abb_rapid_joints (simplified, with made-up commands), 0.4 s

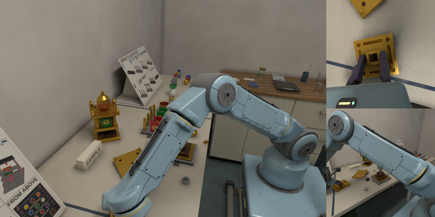R joints -31 54 21 83 -81 93 -64, 540 299 32, 23 -60 -77, -93 -36 0, 33. Torso joints 508. Base. Camera 347 725 590, 22 -86 -46, -96 -26 3
MoveAbsJ [-31.2,53.7,21.3,82.6,-81.5,92.9,-63.8], v10, fine, tool0;
g_MoveTo 32.8;
Set_torso [507.6];
Set_base [0.0,0.0,0.0];

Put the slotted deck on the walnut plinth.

MoveAbsJ [-31.4,54.3,21.1,82.0,-81.6,92.8,-63.7], v20, fine, tool0;
Set_base [0.0,0.2,0.0];
